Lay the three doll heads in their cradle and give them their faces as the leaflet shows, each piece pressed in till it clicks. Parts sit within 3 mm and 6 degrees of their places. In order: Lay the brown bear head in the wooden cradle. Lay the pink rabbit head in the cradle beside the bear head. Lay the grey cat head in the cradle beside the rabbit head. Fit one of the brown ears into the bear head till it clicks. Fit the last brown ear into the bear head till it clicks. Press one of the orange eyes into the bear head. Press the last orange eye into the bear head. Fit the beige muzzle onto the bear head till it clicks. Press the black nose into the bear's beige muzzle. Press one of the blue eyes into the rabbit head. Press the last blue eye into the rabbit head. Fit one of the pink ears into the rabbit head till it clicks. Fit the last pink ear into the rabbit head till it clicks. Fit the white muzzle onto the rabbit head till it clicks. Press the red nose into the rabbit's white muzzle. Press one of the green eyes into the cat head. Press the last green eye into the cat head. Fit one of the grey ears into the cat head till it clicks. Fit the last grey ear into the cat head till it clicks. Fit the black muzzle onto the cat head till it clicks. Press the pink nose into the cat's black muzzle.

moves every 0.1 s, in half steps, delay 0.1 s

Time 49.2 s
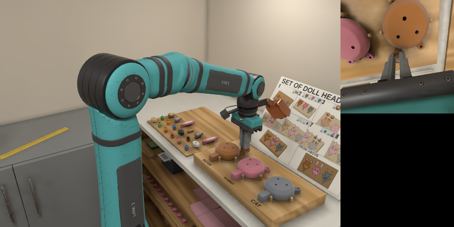C524 R565645499500600500454500589003

R498498499500500500497
hold
R498508499
R498518499
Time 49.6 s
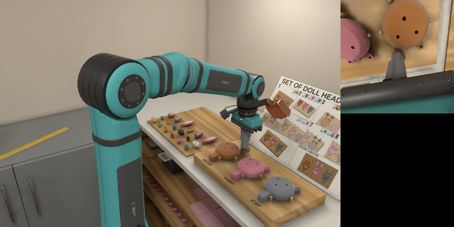C524 R565646499500600500454500589000

R498524499
R500522497
R500520497
hold
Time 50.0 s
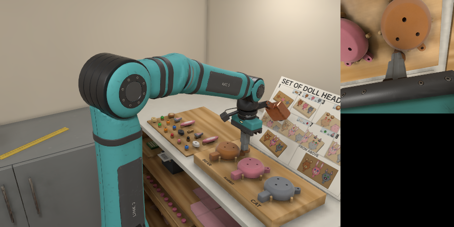C524 R565648499500600500454500589000

hold
hold
R498508499
R498498499
R498480499
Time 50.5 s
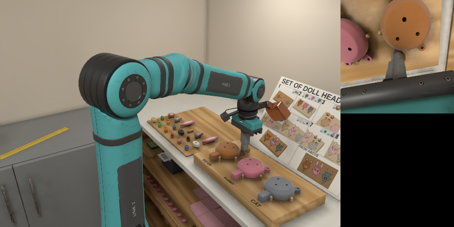C524 R565647499499600500454499589000

R495464503
R482456524
R464464551500500500540
R445478582500500500540
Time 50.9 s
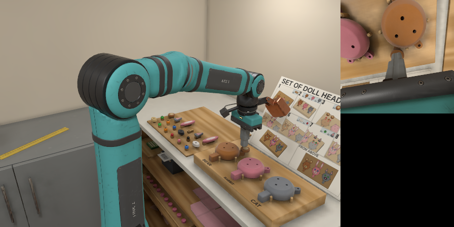C524 R564642502500600500454500589000

R434490601500500500536
R426498610
R426504613
R426508613
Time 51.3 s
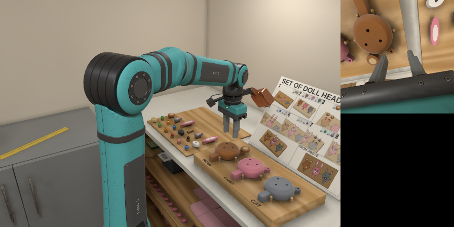C524 R552641520500600499454501589044

R426512613
R426512613
R426512613
R426512613
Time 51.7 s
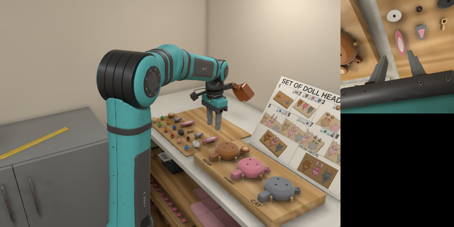C524 R539643541500600499454501589044

R425512612
R426512613
R426514613
R427514612
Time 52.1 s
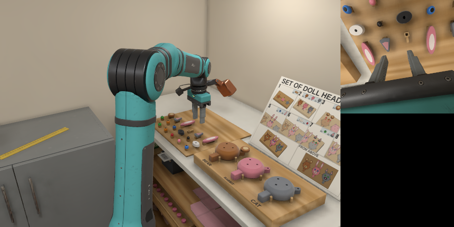C524 R526646562500600499454501589044

R427514612
R427512612
R426512613
R427512609
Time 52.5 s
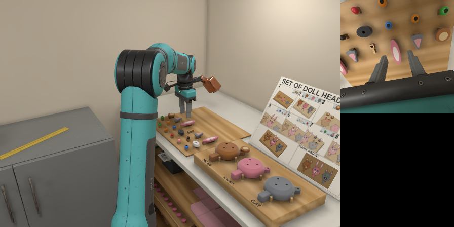C524 R513648582500600499454501589044

R434514601
R450516576
R467518548
R485510521
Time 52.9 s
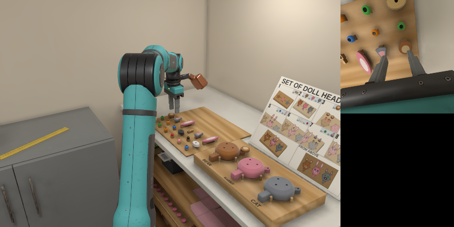C524 R502652600500600499454501589044

hold
R497498500
hold
hold
